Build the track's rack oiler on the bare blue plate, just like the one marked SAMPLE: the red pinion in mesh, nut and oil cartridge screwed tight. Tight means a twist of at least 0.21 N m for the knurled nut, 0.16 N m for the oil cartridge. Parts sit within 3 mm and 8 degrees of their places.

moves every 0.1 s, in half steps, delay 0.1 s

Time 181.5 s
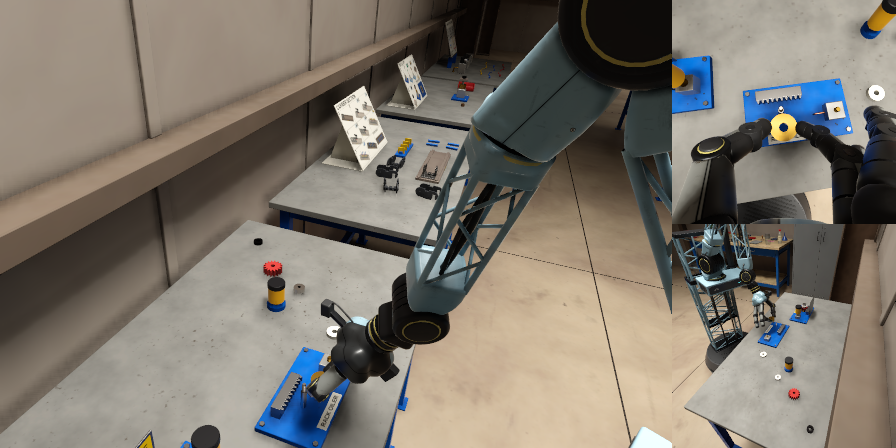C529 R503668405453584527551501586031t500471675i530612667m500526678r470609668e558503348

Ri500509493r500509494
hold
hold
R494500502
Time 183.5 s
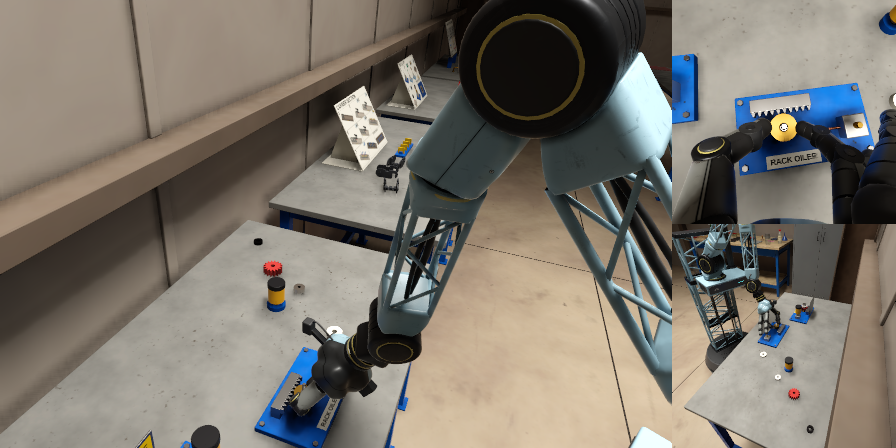C529 R495682408453584527551501586031t500471675i530622659m500526678r470620661e540516352

R500520500e480518503
R500516500e484514503
R502512498e488510503
Re494506502
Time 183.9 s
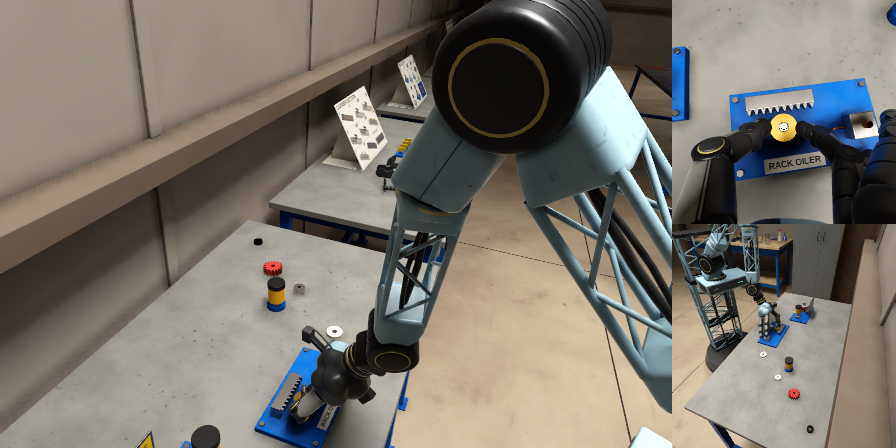C529 R495686408452584527551501586031t500471675i530622659m500526678r470620661e536519353

hold
R500502500i500504496r500506495
hold
Rt500511497i500502498m500482494r500503497
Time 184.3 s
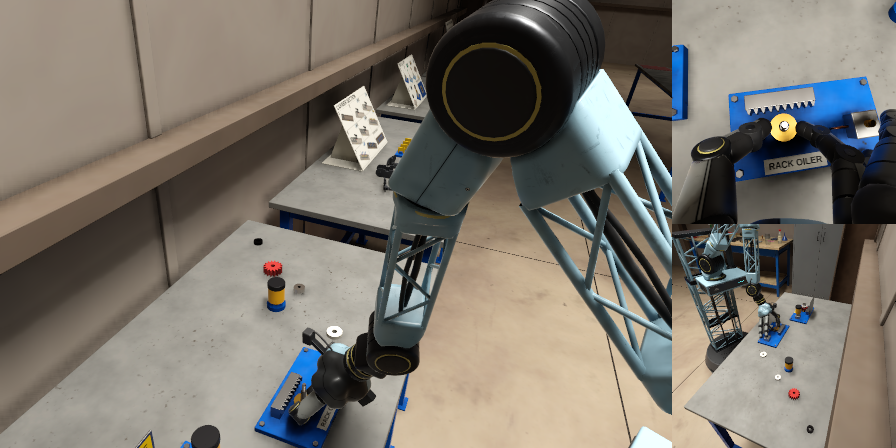C529 R495687408452584527551501586031t500471675i530624657m500526678r470623659e536519353

Rt500504499i500499502m500494498r500497502
R500500500t500499500i500497503m500501500r500495504
Rr500497503
Rt500499500
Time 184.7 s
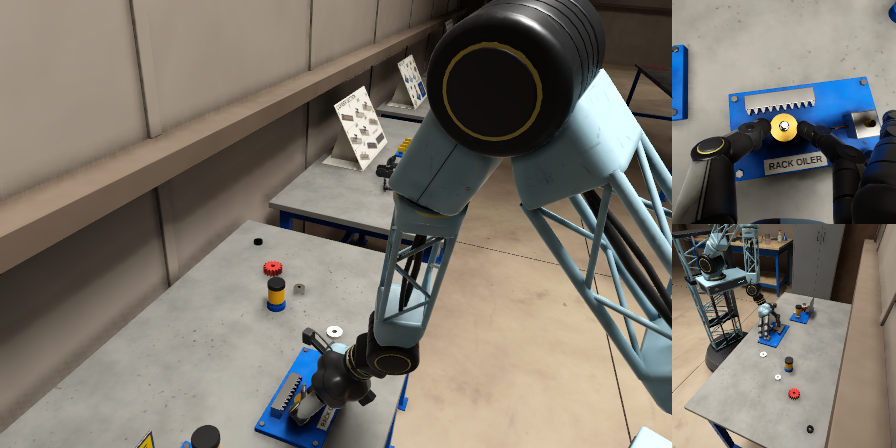C529 R495687408452584527551501586035t500470676i530623659m500528678r470621660e536519353

R500498500t500499500m500500499
R500496500t500497500m500502500
R500486500t500492500i500501499m500507500r500501499
R500474500t500489500m500511500r500503498
R500454500t500489500i500502499m500512500r500503497e545464488
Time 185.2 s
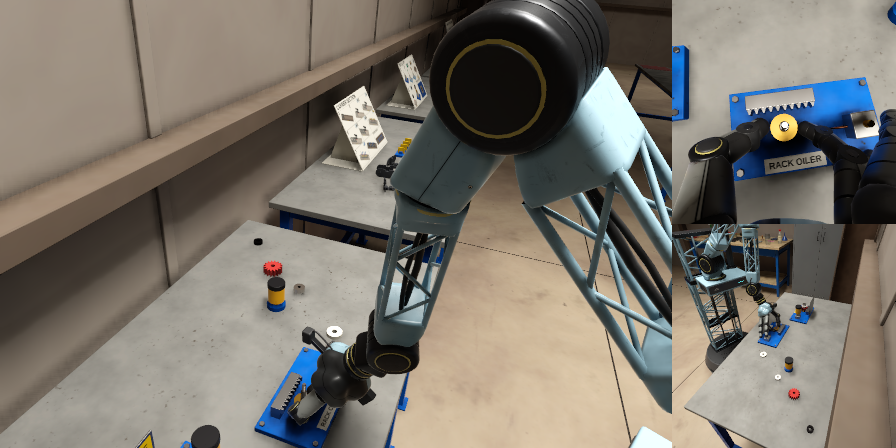C529 R495685408452584527551501586044t500465676i530623658m500532678r470621660e539517352

R500438504t500493500r500503497e563452487
R495426524498504498500i500501499m500504500e574450497
R488426550498510498500e575456513
R483444569498512498500e559474533
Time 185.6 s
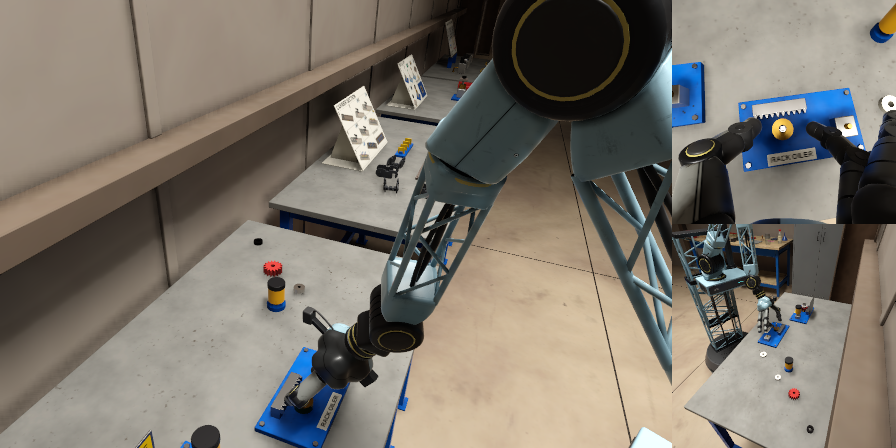C529 R494671411453584528553501585061t500457676i530624657m500541678r470624657e553507352

R481460579498512500500e538492542
R478474581500510500500
R479482577500510500500
R481486573500510500500
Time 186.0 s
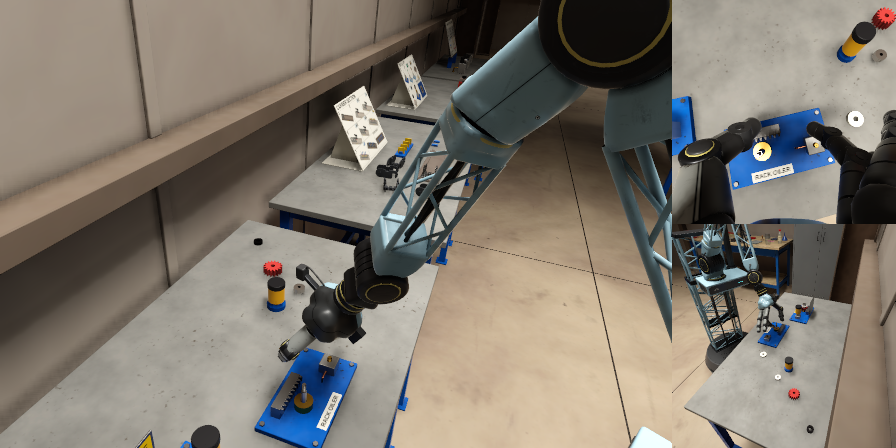C529 R489663430457585531561502579062t500457676i530624657m500542678r470624657e560506362

R483490575500508500500
R481492579500508500500
R478494585500510500500
R476496593500512500500
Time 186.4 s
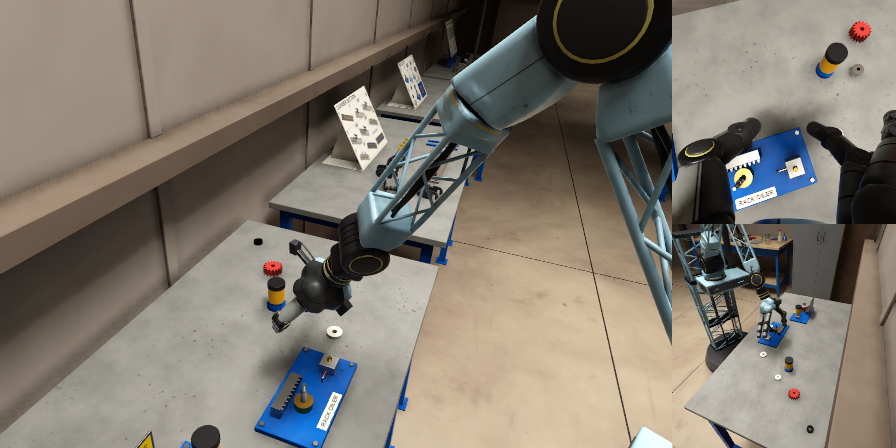C529 R485661447460585534566501575062t500457676i530624657m500542678r470624657e566510378

R474498599500514500500
R474502603500514500500
R473504605500512502500
R473506605502512502500e499552566
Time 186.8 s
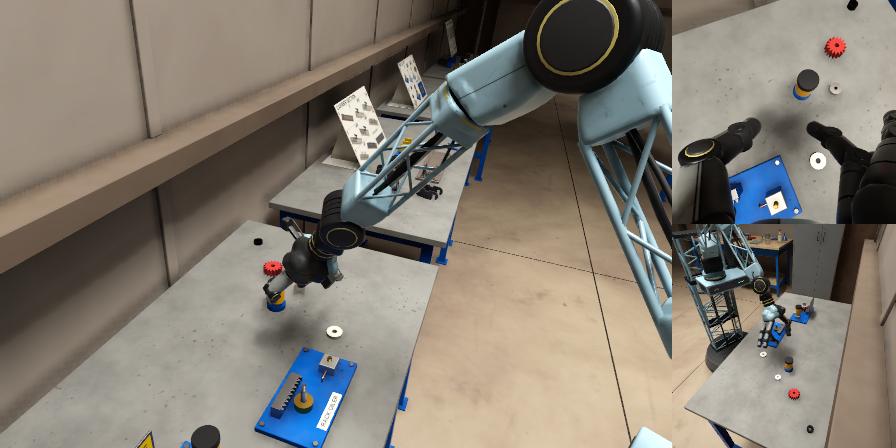C529 R480661466464586537573501569062t500457676i530624657m500542678r470624657e569520395

R475508605502514502500
R474512603502514502500
R472516601502512500500
R474522601504512500500
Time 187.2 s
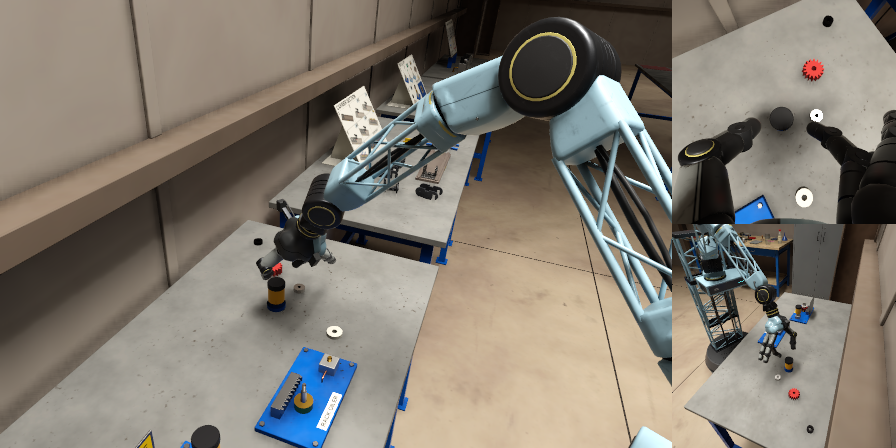C529 R474664489467585540579502561062t500457676i530624657m500542678r470624657e568533408

R474526601504514502500e474574545
R472530597504514502500
R474536593504512502500
R476544581504512502500
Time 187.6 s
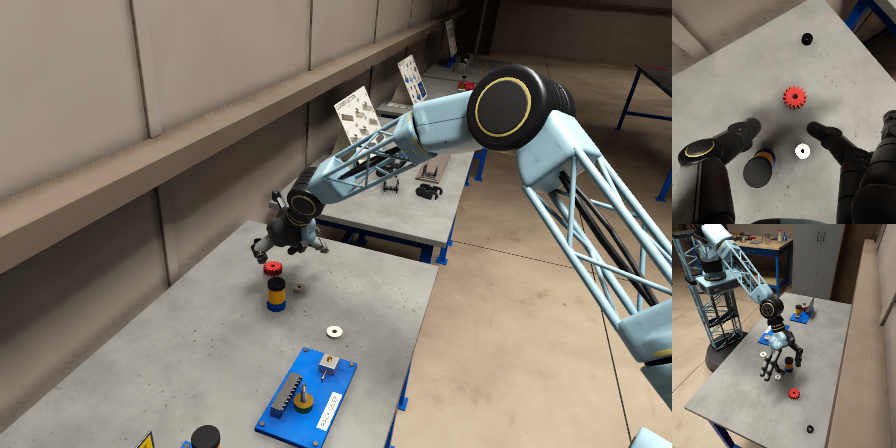C529 R469669511471585544585501553062t500457676i530624657m500542678r470624657e563551418

R481548563504510502500
R486544539504508502500
R491534518504506500500
R496518504
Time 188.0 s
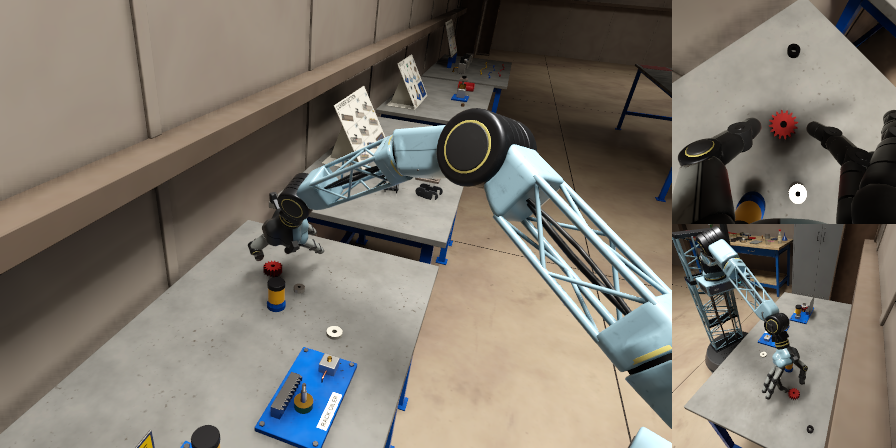C529 R466679523474585546588502547062t500457676i530624657m500542678r470624657e557564422

R498508500
R500502500
hold
hold
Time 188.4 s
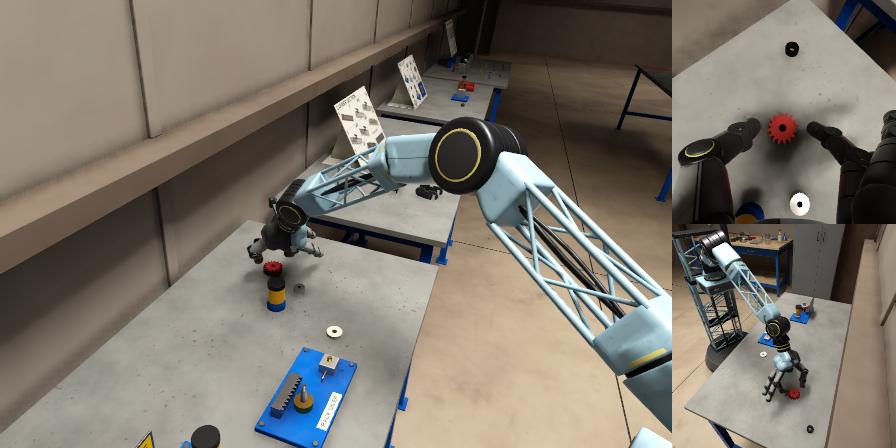C529 R465681523474584548589501547062t500457676i530624657m500542678r470624657e556564422

hold
R500514500
R498528500
R498534500e496520508
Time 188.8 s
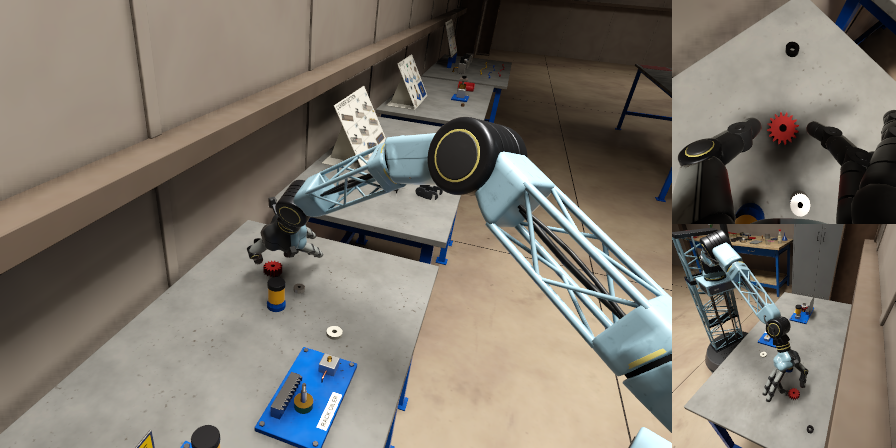C529 R465683523474584548588501547062t500457676i530624657m500542678r470624657e555566422

R500528500
R502522500
R500516500
R498508500
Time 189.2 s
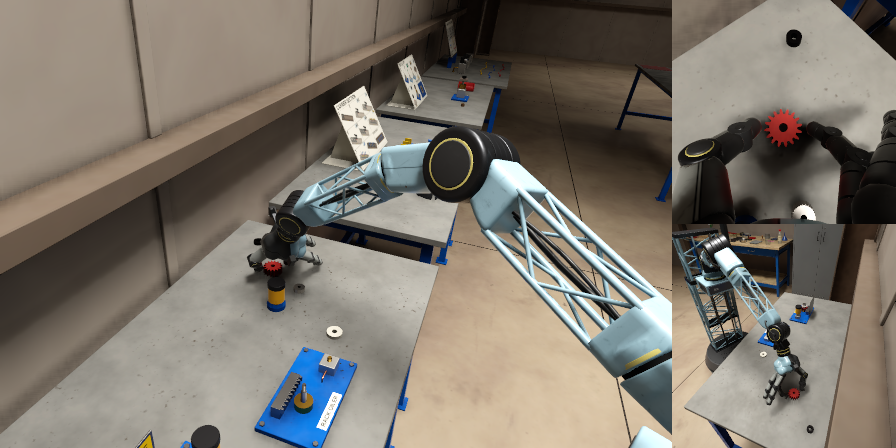C529 R465689523474584548589501547062t500457676i530624657m500542678r470624657e554569423

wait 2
Rt500502500m500499500
Rt500505500m500495500
hold
Rt500505500m500495500
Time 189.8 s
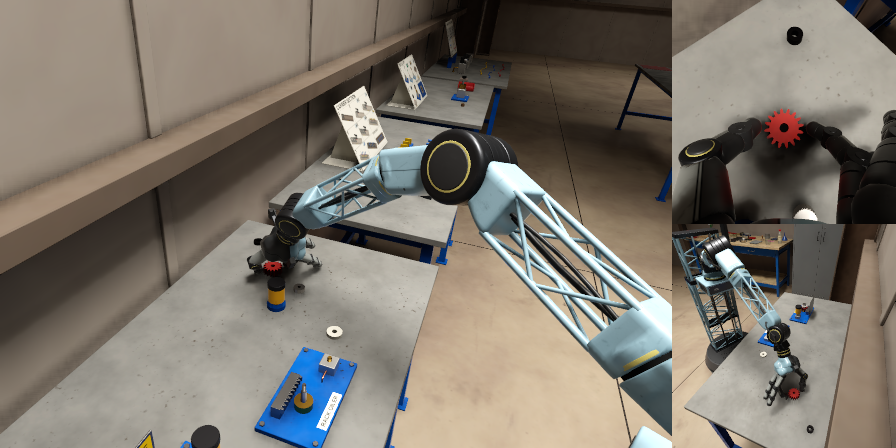C529 R465689523474584548589501547057t500459676i530624657m500539678r470624657e554569423

Rt500505500m500495500
Rt500505500m500495500
Rt500505500m500495500
Rt500503499i500499501m500495499r500499501
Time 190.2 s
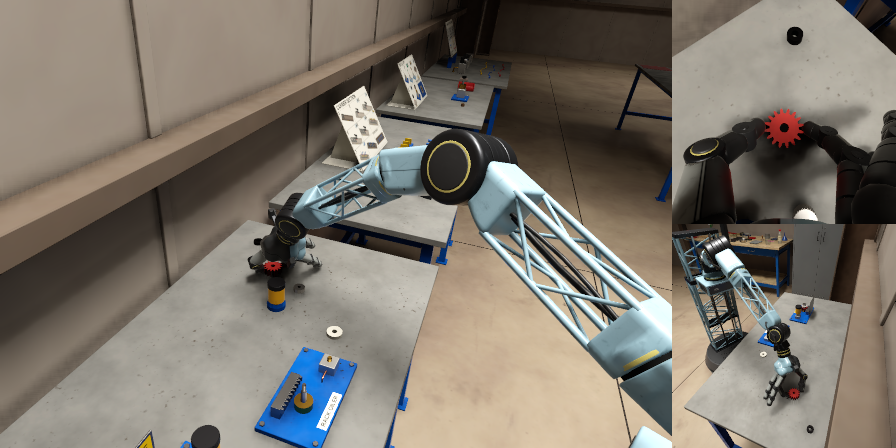C529 R465689523474584548589501547049t500463676i530624657m500535678r470624657e554569423

Rt500507498i500495505m500487497r500496504
Rt500512497i500493506m500479494r500493506
Rt500513497i500493506m500479494r500492506
Rt500514497i500492506m500479494r500492506
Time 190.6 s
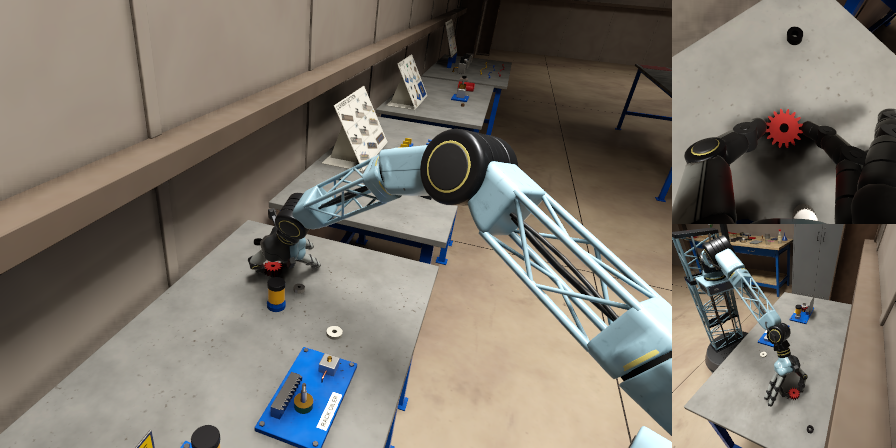C529 R465689523474584548589501547046t500464676i530618662m500533678r470618662e554569423

R500498500i500492506r500492506
R500486500i500492506r500492505
R502470498i500492505r500492505
R505448488500496500500i500492505r500492505
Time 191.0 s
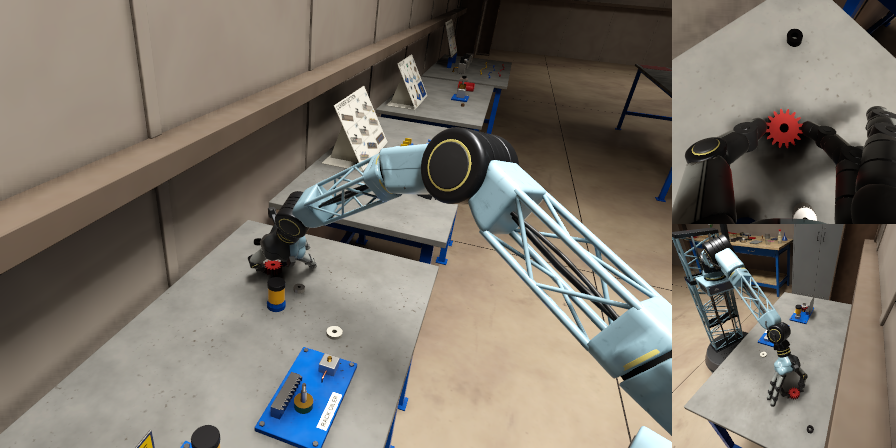C529 R465686523474584548588501547046t500465676i530609669m500533678r470608669e554567422

R507434474498492500500r500492505
R514428451498490500500i500494503r500492505e541424484
R521432429498488498500r500492504
R522440411498486498500i500496502
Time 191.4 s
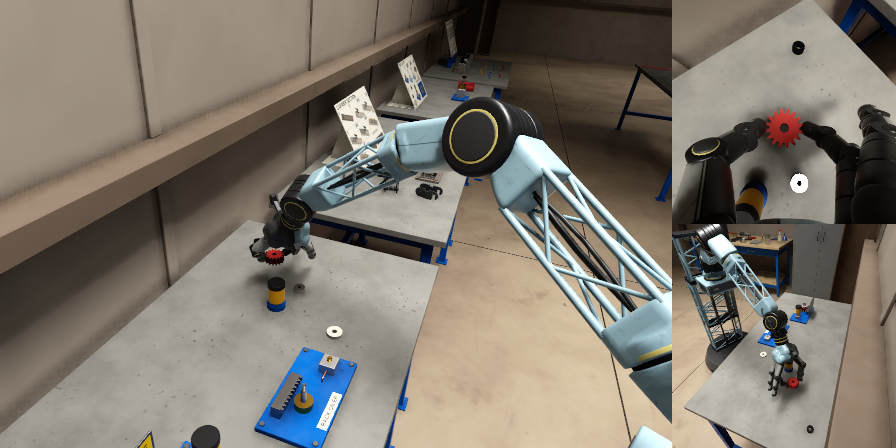C529 R468672513471584546585501553046t500465676i530601674m500533678r470599675e561551418

R524452403498486498500i500496502
R528464399496486498500
R529472395496486498500e534428455
R529478395498486500500i500497501r500498501e530434453
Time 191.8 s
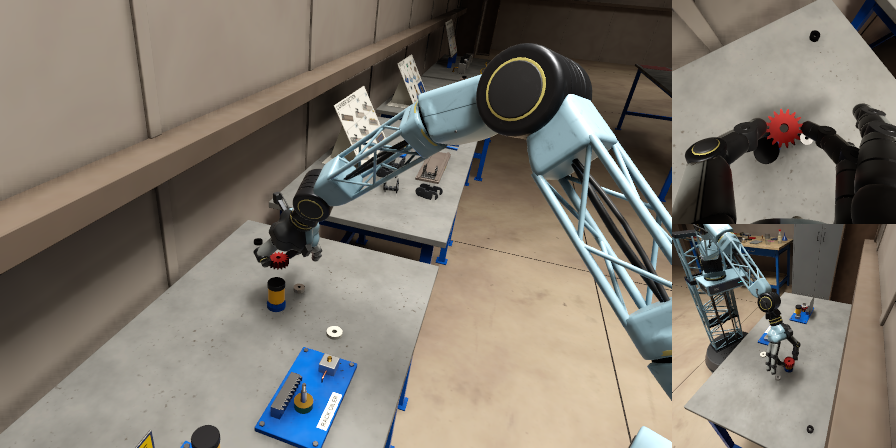C529 R474663492467585542579501561046t500465676i530597675m500533678r470596676e567532407

R529482393498486500500
R529486391496486498500
R527490391496486498500
R529496393498486498500
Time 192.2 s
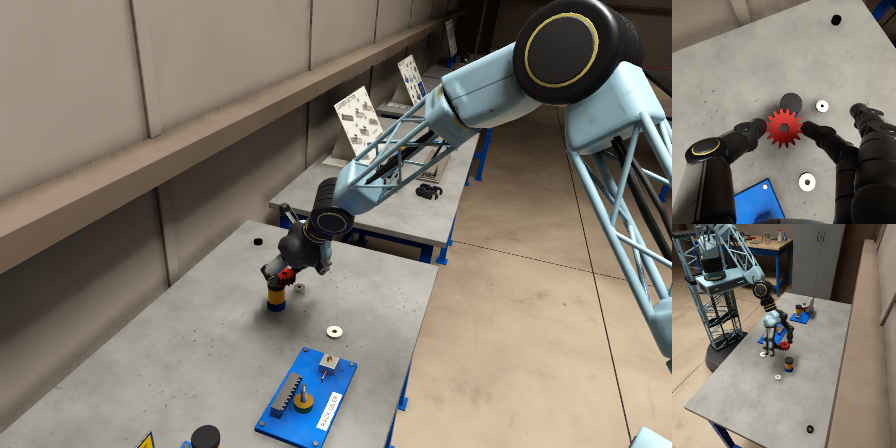C529 R480660469463585538572501569046t500465676i530595676m500533678r470594677e570519393

R529498393498486500500
R527500395498488500500
R526502399500488498500
R524506403500488498500
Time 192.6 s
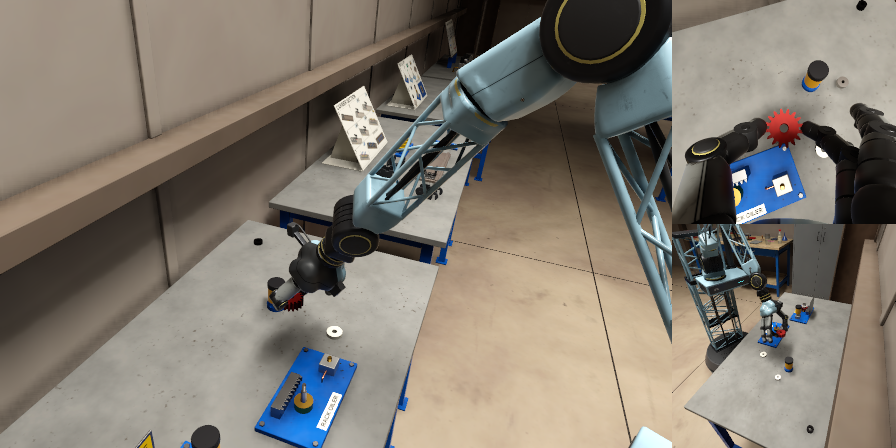C529 R486659446459585534566501576046t500465676i530595676m500533678r470594677e568509376

R522506407498488500500
R526510407498488500500e494478444
R528514401500488500500e494480446
R524518397500488500500e492484450
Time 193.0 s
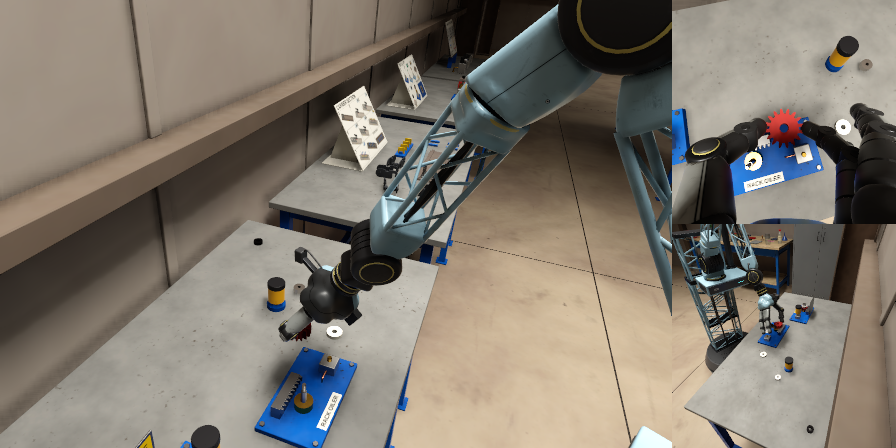C529 R491661426455584530558502581046t500465676i530595676m500533678r470594677e565504362

R524524407500488500500e486490455
R521526425500490500500
R514528451500492500500
R507524472
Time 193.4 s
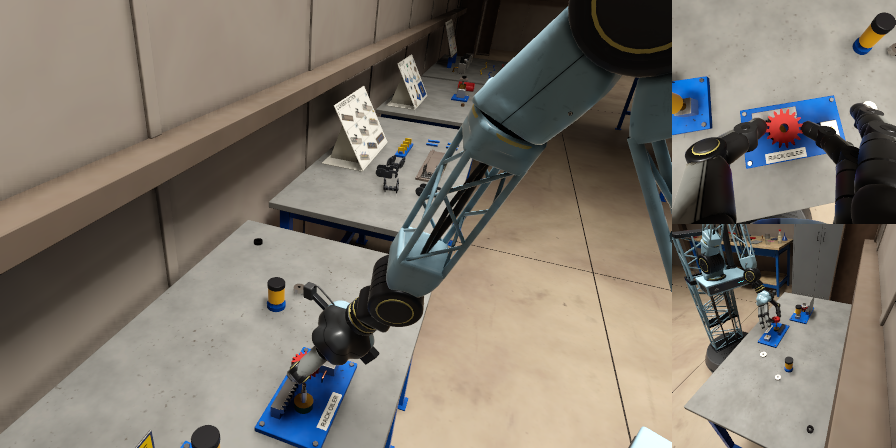C529 R496666409453584528552501585046t500465676i530595676m500533678r470594677e561503354

R503514488
R500504494
R500502498
hold
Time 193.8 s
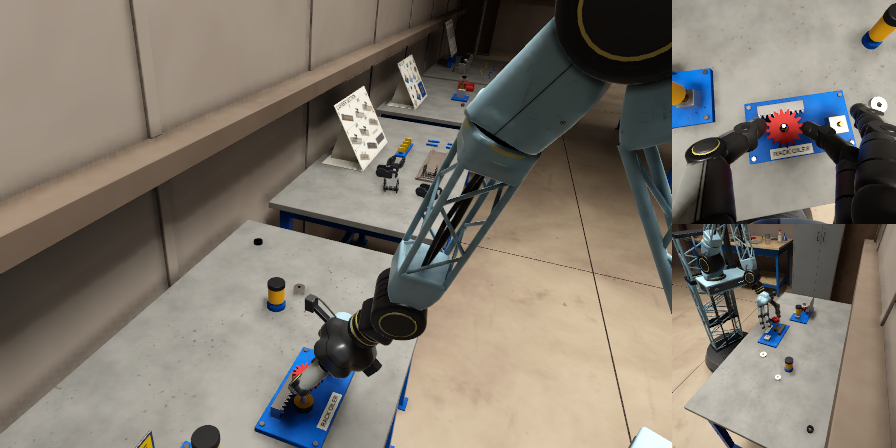C529 R496668407453584527552501585046t500465676i530595676m500533678r470594677e559504354

R500500500500498500500
hold
hold
hold
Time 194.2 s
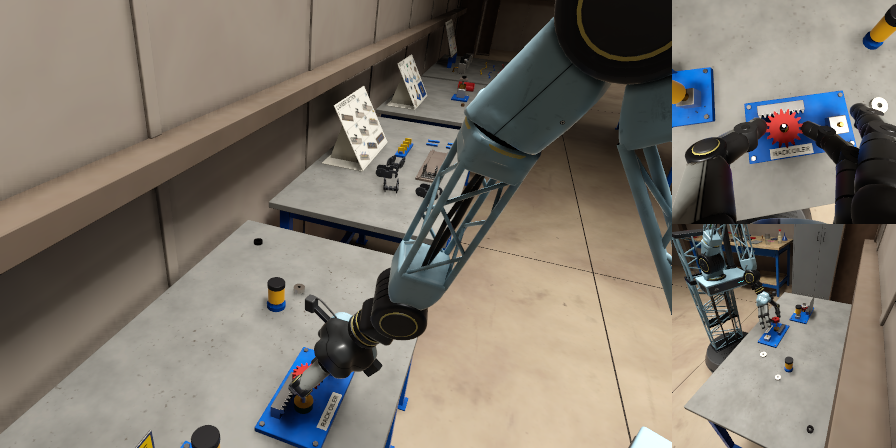C529 R496668407453584527551501586046t500465676i530595676m500533678r470594677e559504354

R498508502500502500500
R496516504
R494522504500502500500
R498524502
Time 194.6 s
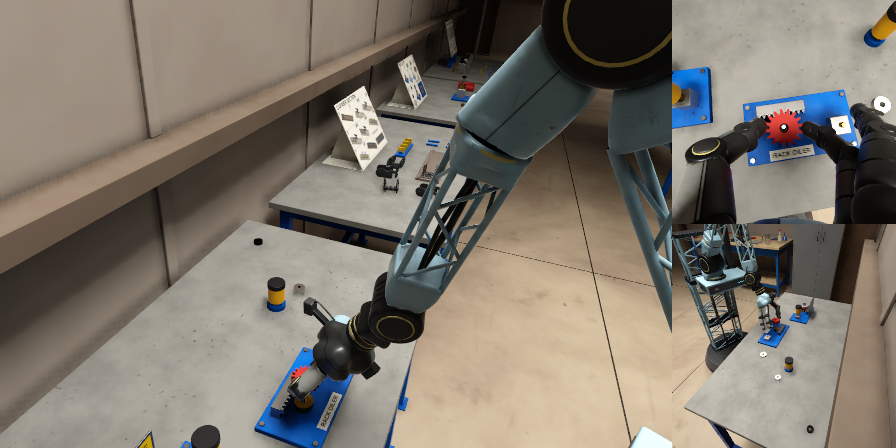C529 R495671408453584527552501585046t500465676i530595676m500533678r470594677e556506355

R500524500
R500526500
R500526500
R502526500
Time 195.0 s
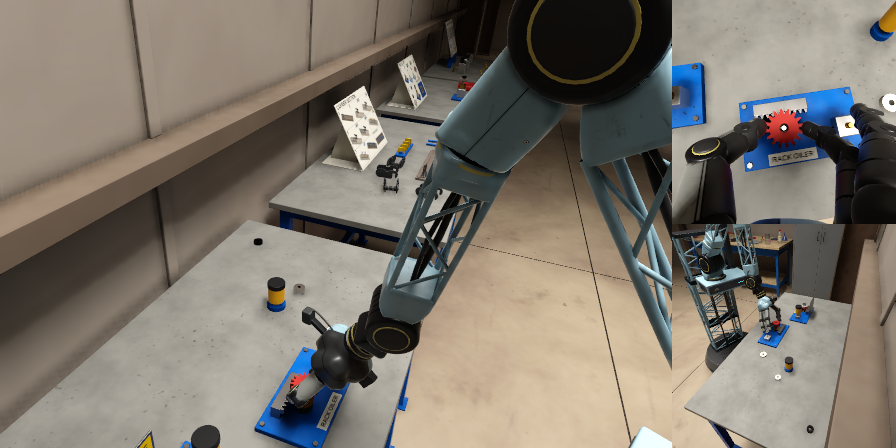C529 R495677408453584528552501585046t500465676i530595676m500533678r470594677e550510357

R500524500
R500522500
R500516500
R502512500e484510497
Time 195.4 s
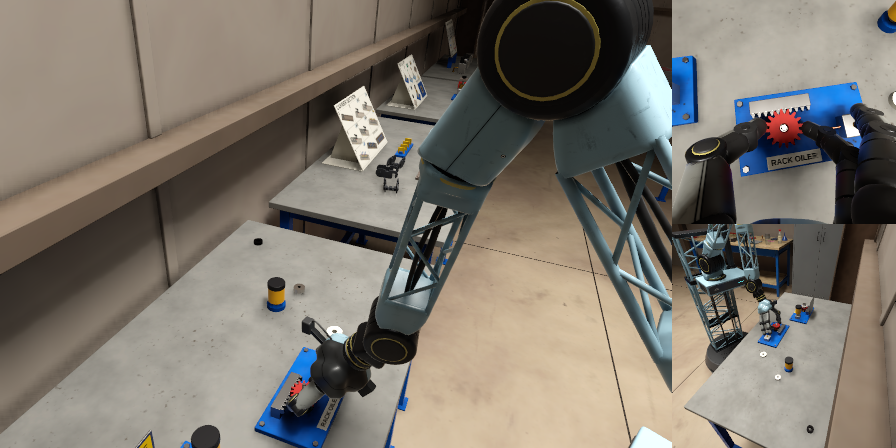C529 R495682408453584528552501585046t500465676i530595676m500533678r470594677e546513358

hold
hold
hold
R500500500t500511497m500484496
Rt500504499m500495499
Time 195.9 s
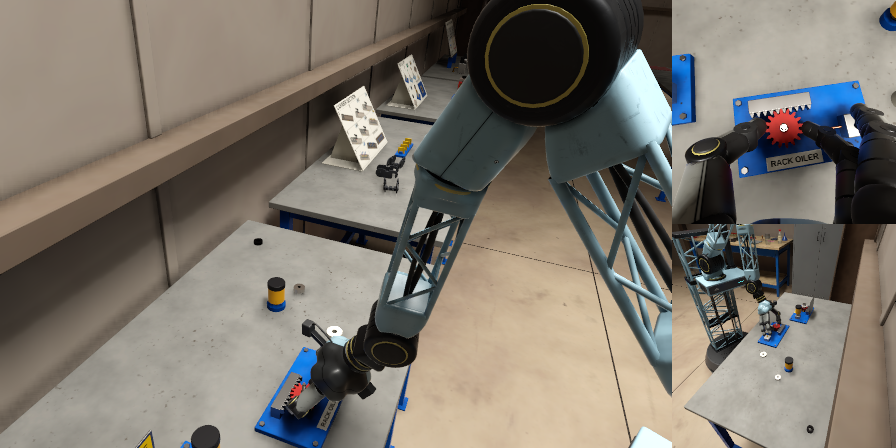C529 R495682408453584528552501585047t500464676i530595676m500534678r470594677e545514358

Rt500499500m500501500
R500498500
Rt500499500
Rt500499500m500501500
Rt500497500m500502500
R500496500t500493500i500510495m500507500r500510495
R500478500t500493500i500519490m500507500r500517491
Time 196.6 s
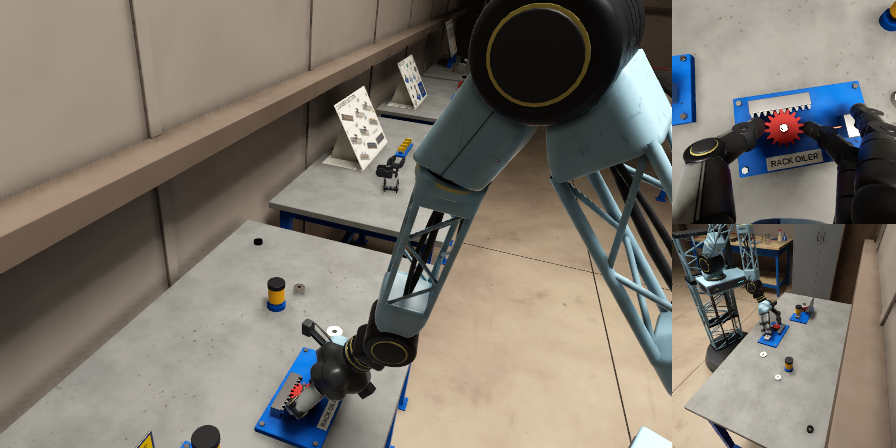C529 R495682408453584528552501585052t500461676i530595676m500537678r470595677e545514358

R500456500i500520488m500505500r500517490
R502444500i500515490r500516489
R502446500t500499500i500510492r500514489
R500468500i500510491r500511491
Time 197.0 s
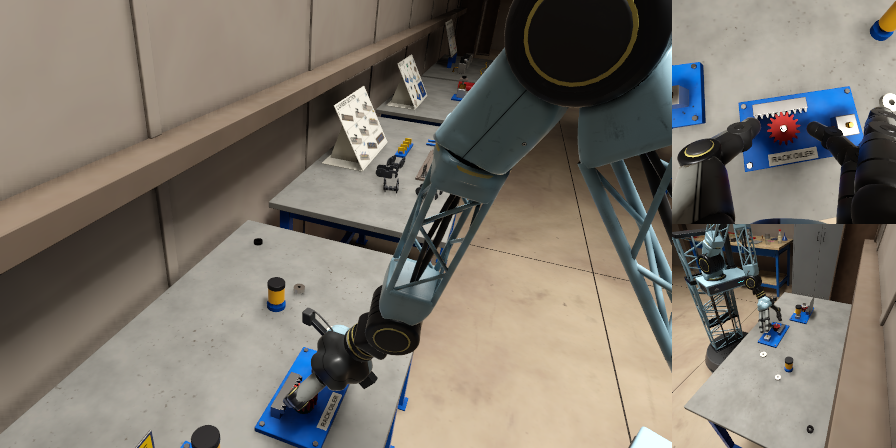C529 R495673408453584528553501585063t500456676i530616665m500542678r470615664e556506355

R500488500i500505496
Ri500505496
Rr500502499
Ri500503497
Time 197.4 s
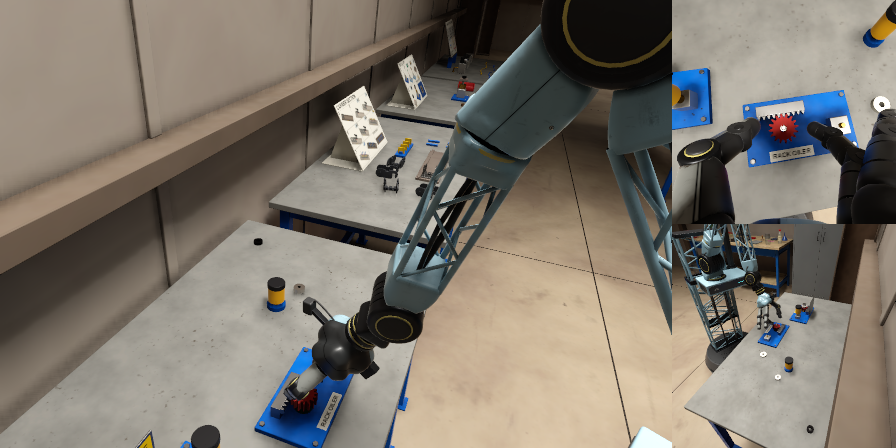C529 R495670408453584528552501585064t500456676i530623659m500542678r470624657e557505355

Rt500493502m500507502
Rt500477505m500523504
Rt500462503i500503497m500537502
Rt500460498i500504496m500539498
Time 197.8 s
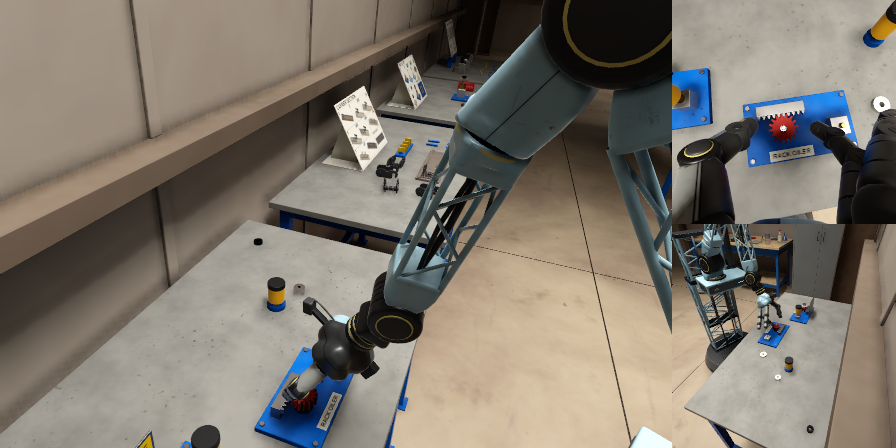C529 R495670408453584528552501585092t500442680i530622660m500557681r470625657e557505355

Rt500473496m500526496
Rt500486496
Rt500493498
hold
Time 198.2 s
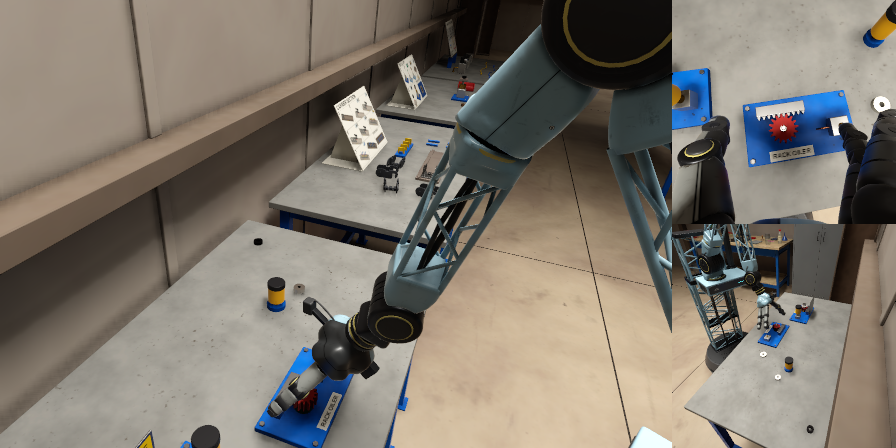C529 R495670408453584528552501585152t500410677i530622659m500590678r470625657e557505355

R500500504500502500500t500500499i500503497m500499500
R505502526496508500500t500505500m500495500
R512506551494514500500t500508500m500492500
R521508577494522500500t500509499i500503497m500490499
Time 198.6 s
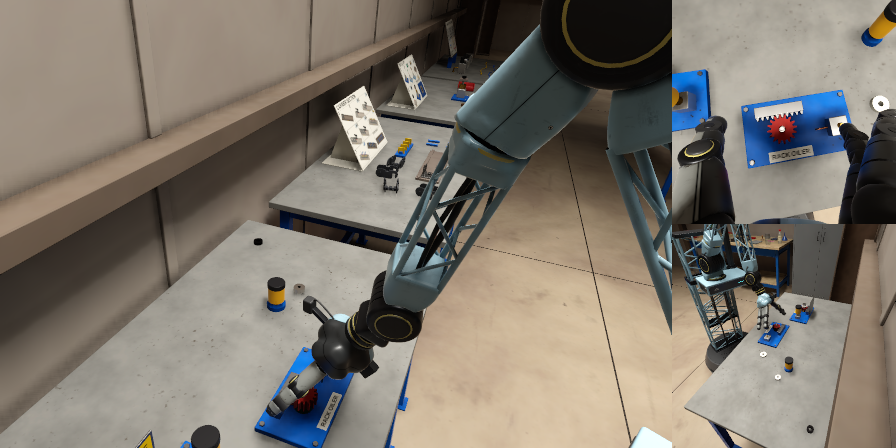C529 R496670412454584528556503583152t500411677i530621660m500586679r470625657e558506359

R524510591496526500500t500510499m500490499e496516538
R526514597496530494500t500509499m500490499e492520540
R524514597494530490500t500508500m500490500e500520548
R521512581490526490500t500506500m500490500e512518555
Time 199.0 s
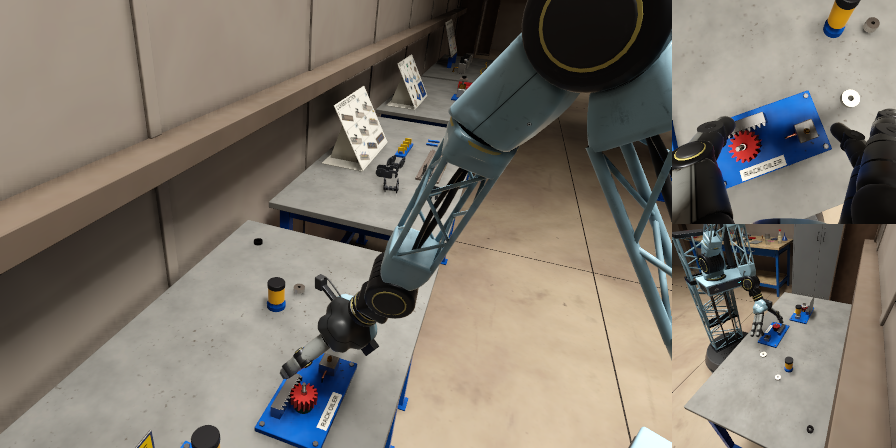C529 R501673431463587533571504570126t500423676i530621661m500573678r470625657e559510369

R515510563488520489500t500506500m500489501e526516557
R512510555489516487500t500507499m500489500
R512510553485514487500t500508499m500489500
R512512553483516487500t500508500m500489500e533526569
